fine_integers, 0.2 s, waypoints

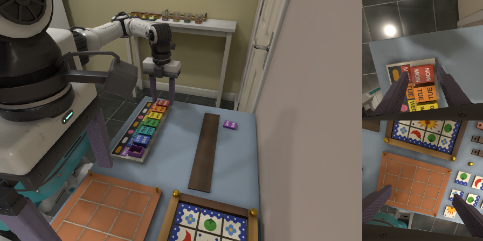R 318 -208 224, 0 0 -100, 0 -100 0, 128. L 315 336 46, 0 0 -100, 99 -11 0, 59. Base. Camera 474 -357 504, -9 78 -62, 99 14 3
31784,-20844,22398,31414,7,-1,12800,31500,33590,4633,-23354,-20999,-50,5940,0,0,0

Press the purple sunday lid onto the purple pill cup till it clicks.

31769,-20913,22319,31411,8,-4,12800,32560,33235,5633,-23433,-20889,-11,5939,-3,-15,-2
